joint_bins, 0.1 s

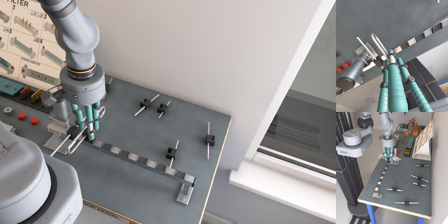R joints -69 95 20 138 -6 26 -46, 345 35 977, 1 0 -100, 22 -97 1, 28. Torso joints 838. Base. Camera -102 -303 1586, 70 19 -69, 37 -92 11

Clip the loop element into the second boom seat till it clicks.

128 128 129 128 128 127 128 0 128 128 128 128
